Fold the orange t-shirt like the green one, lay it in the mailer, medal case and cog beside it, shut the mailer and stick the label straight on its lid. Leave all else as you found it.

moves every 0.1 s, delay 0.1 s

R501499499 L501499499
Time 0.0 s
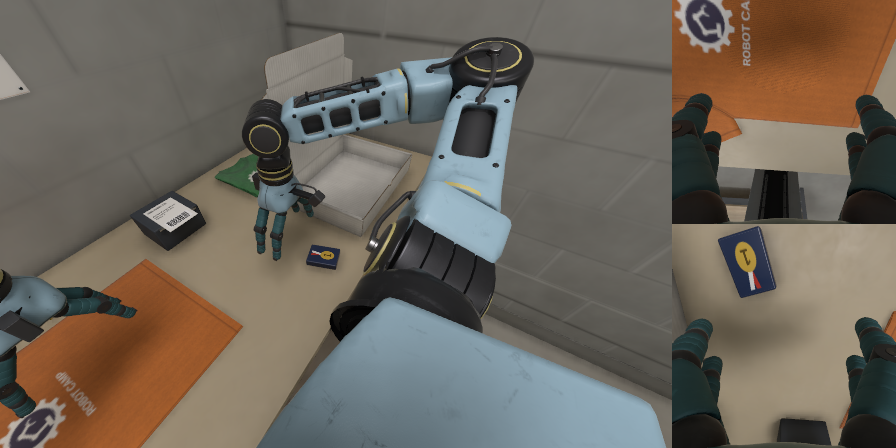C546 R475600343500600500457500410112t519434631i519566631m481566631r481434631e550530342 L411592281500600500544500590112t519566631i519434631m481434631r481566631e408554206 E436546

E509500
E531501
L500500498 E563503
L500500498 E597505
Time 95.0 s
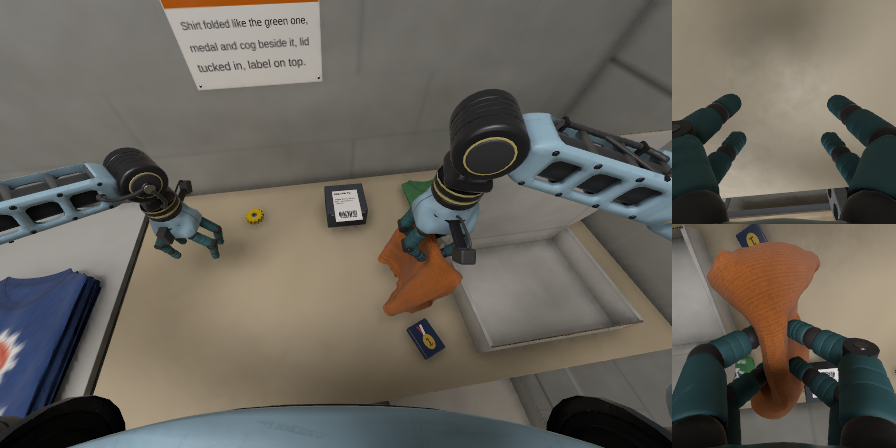C555 R538595305500600500400500501005t519488629i519509628m481511629r481490629e613554281 L423626324500600500600500499069t518543631i519458631m481457631r481542631e383550267 E500554

B516445466
Ri500472482 B514453470
B512462476
B509473483
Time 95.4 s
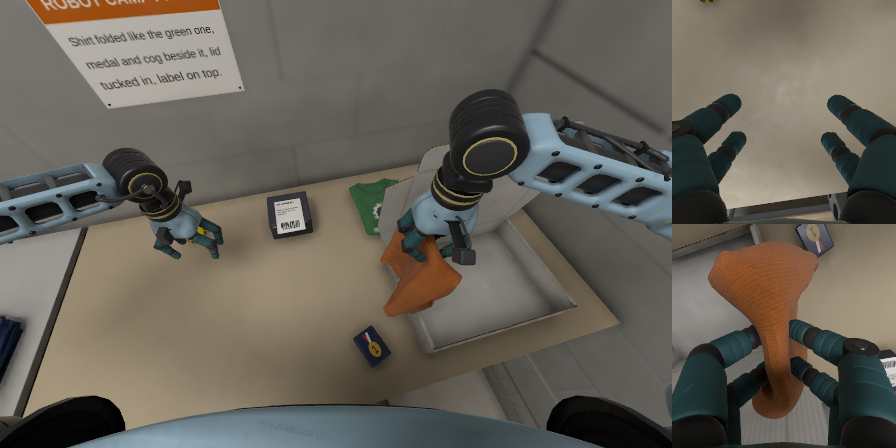C555 R537595305500600500400500501005t519488629i519509628m481511629r481490629e610554281 L422626324500600500600500499069t518543631i519458631m481457631r481542631e379550265 E500554

B505486491
hold
hold
hold
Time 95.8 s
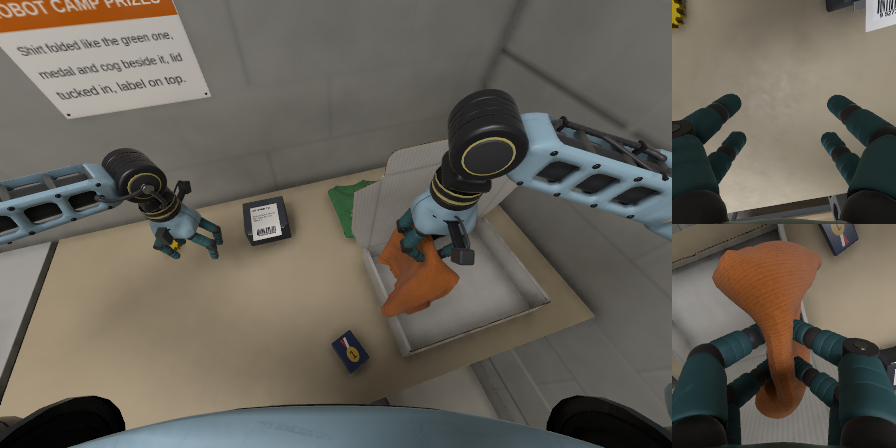C555 R537595305500600500400500500005t519488629i519509628m481511629r481490629e608554282 L422626324500600500600500499069t518543631i519458631m481457631r481542631e378550264 E500554

hold
hold
hold
hold
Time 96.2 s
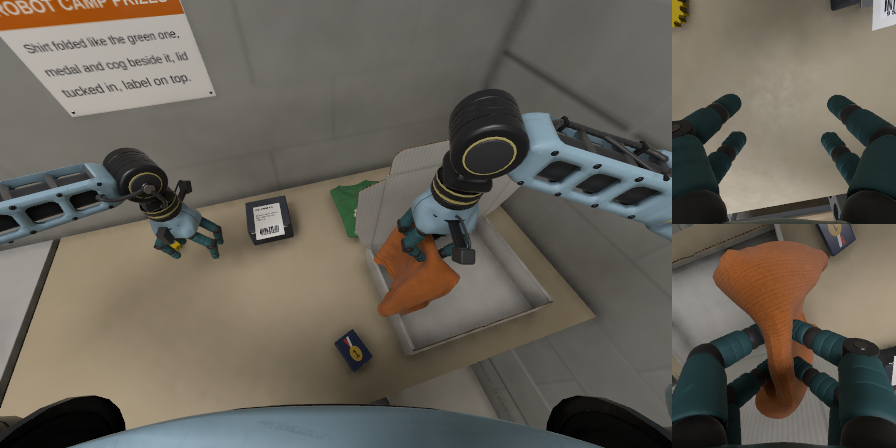C555 R538595305500600500400500501005t519488629i519509628m481511629r481490629e609554282 L423626324500600500600500499069t518543631i519458631m481457631r481542631e379550264 E500554

E495500
E473500
E441500
E410500
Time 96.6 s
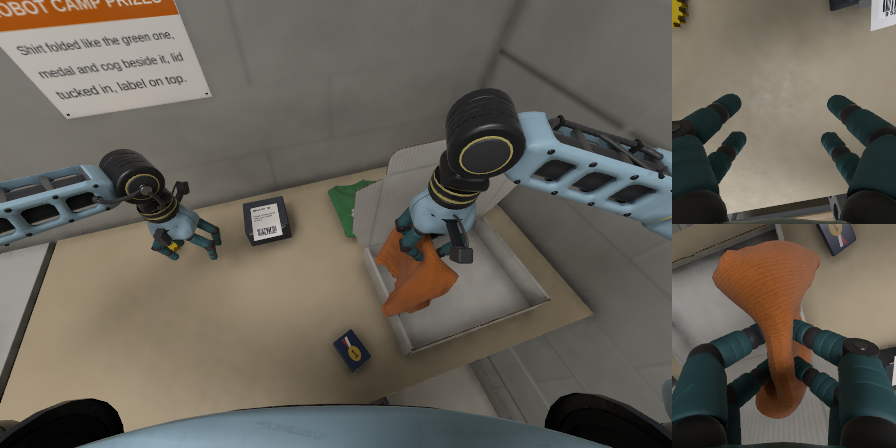C555 R534595307500600500400500495005t519488629i519509628m481511629r481490629e606554287 L418626320500600500600500505069t518543631i519458631m481457631r481542631e377550258 E497554

E392500
E394500
E416500
hold
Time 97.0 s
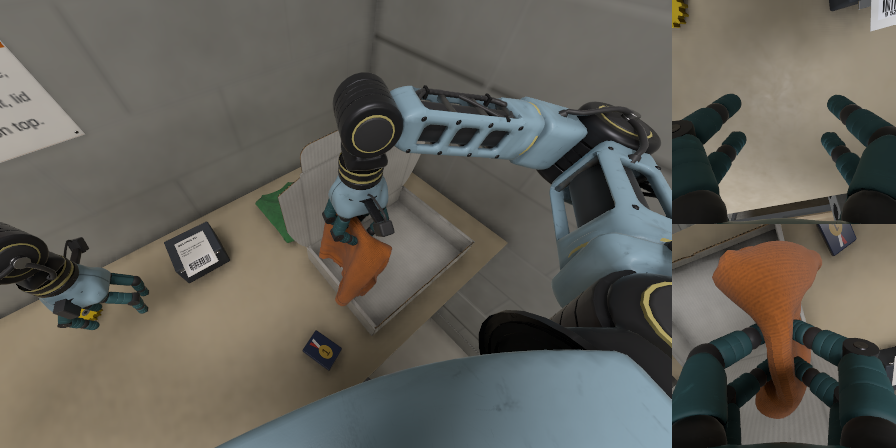C555 R499595315500600500411500455005t519488629i519509628m481511629r481490629e574554326 L388626278500600500589500545069t518543631i519458631m481457631r481542631e377550205 E473554

hold
hold
hold
hold
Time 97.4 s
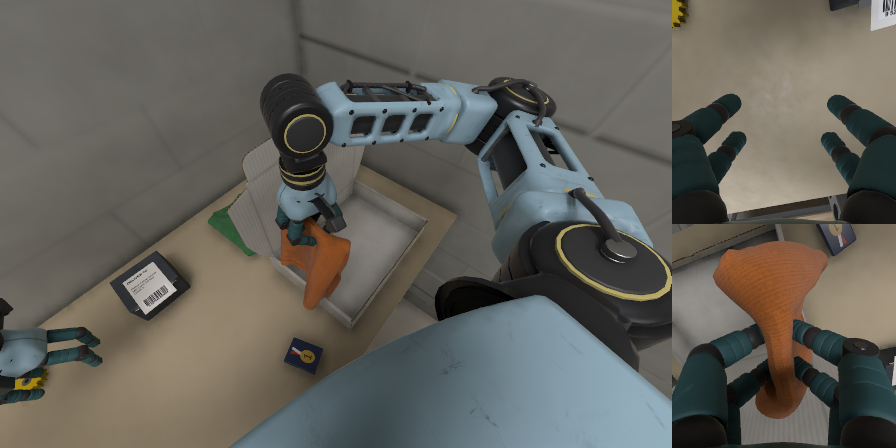C554 R489595314500600500417500444005t519488629i519509628m481511629r481490629e561554334 L384626264500600500583500556069t518543631i519458631m481457631r481542631e381550190 E466554

hold
hold
hold
hold
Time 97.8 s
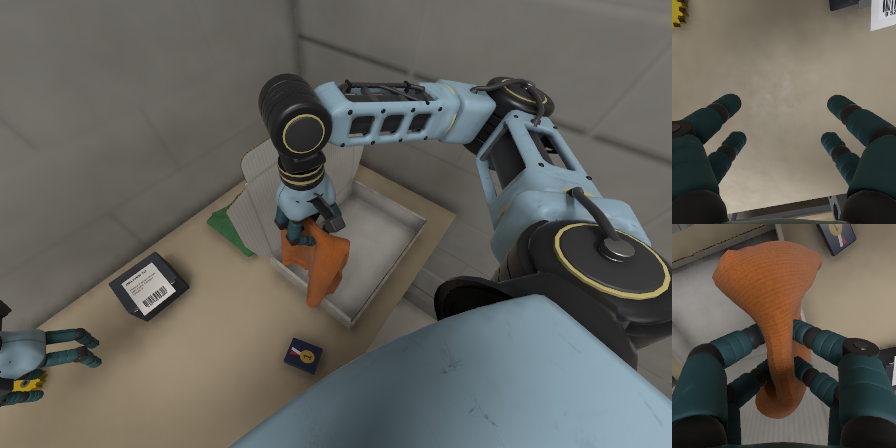C554 R489595314500600500417500444005t519488629i519509628m481511629r481490629e561554334 L383626264500600500583500556069t518543631i519458631m481457631r481542631e381550190 E466554

hold
hold
hold
hold
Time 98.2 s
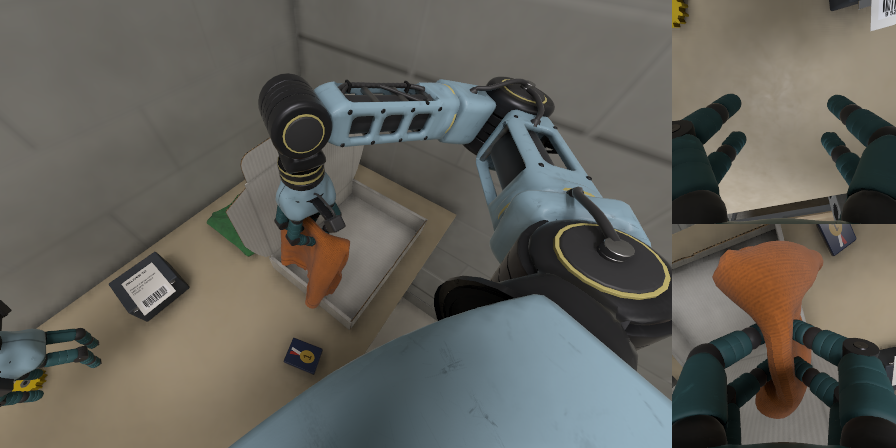C554 R489595314500600500417500444005t519488629i519509628m481511629r481490629e561554334 L383626264500600500583500556069t518543631i519458631m481457631r481542631e381550190 E466554

hold
hold
hold
hold
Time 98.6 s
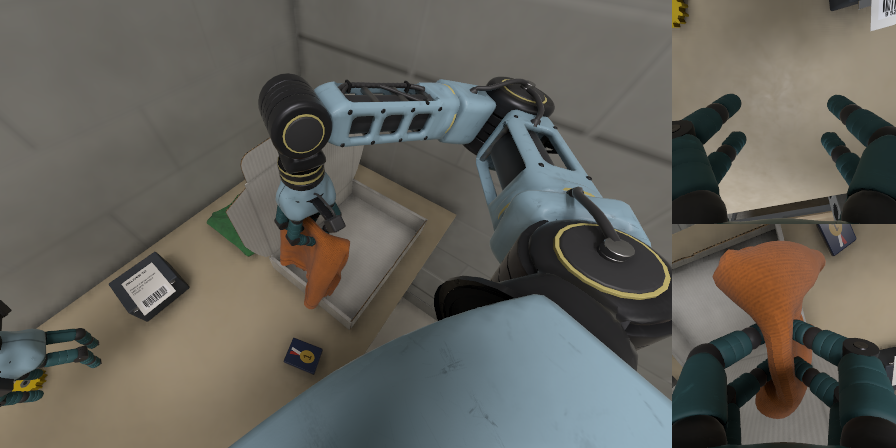C554 R489595314500600500417500444005t519488629i519509628m481511629r481490629e561554334 L383626264500600500583500556069t518543631i519458631m481457631r481542631e381550190 E466554

hold
hold
hold
hold
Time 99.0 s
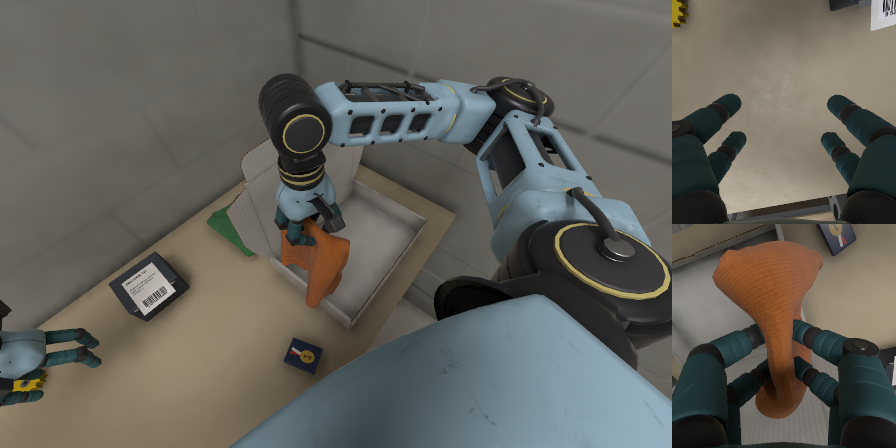C554 R489595314500600500417500444005t519488629i519509628m481511629r481490629e561554334 L383626264500600500583500556069t518543631i519458631m481457631r481542631e381550190 E466554

hold
R504499503501500499500
R507499507502499499500
R510499511502498498500
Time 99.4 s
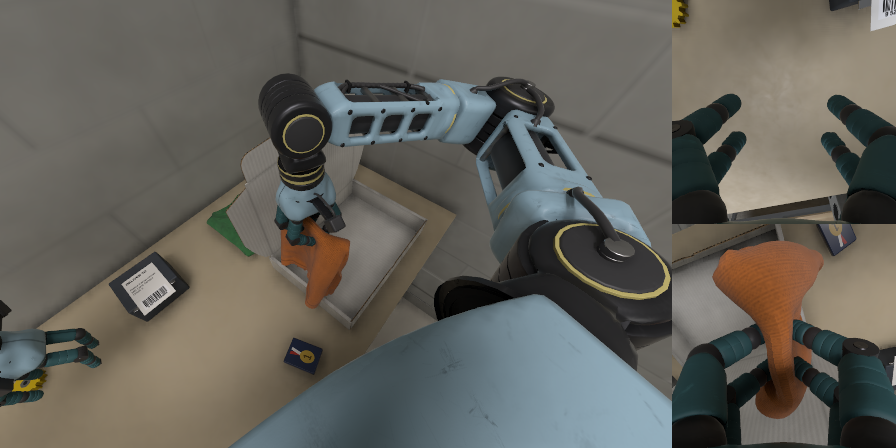C554 R489595314500600500417501444005t519488629i519509628m481511629r481490629e562554334 L383626264500600500583500556069t518543631i519458631m481457631r481542631e381550190 E466554

R512499513502497498500
R514500516503497497500
R515500517504497497500
R516500520504497496500
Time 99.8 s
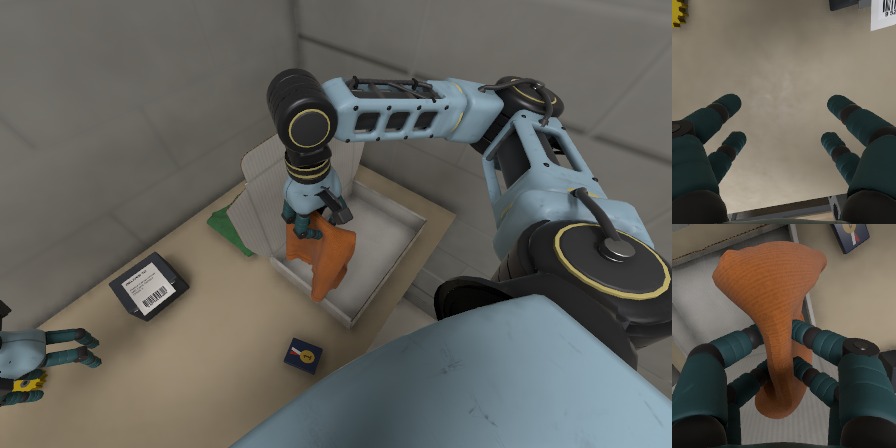C554 R493595319503600503419504441005t519488629i519509628m481511629r481490629e565554333 L383626264500600500583500556069t518543631i519458631m481457631r481542631e381550190 E466554

R518499522505496496500
R520499525505495495500
R522499527506495495500
R524499529506495494500
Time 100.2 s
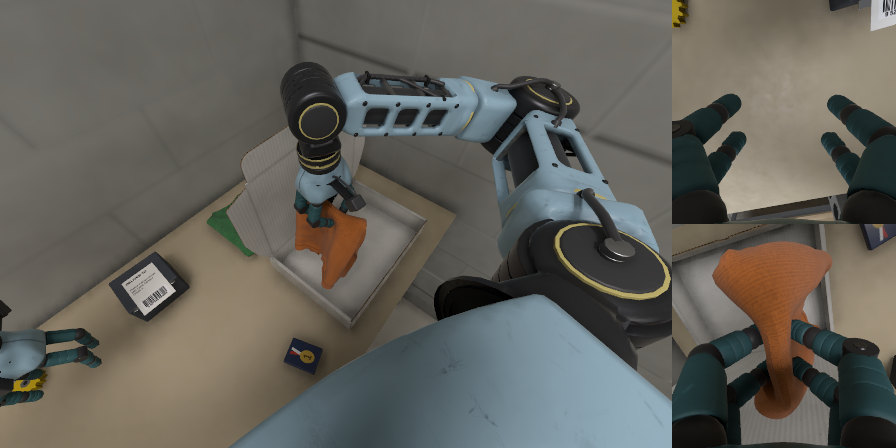C554 R498595326507600507422510438005t519488629i519509628m481511629r481490629e570553332 L383626264500600500583500556069t518543631i519458631m481457631r481542631e381550190 E466554

R525499531506494494500
R527499533507494493500r500530481
R527500534507494493500
R528500534508494492500
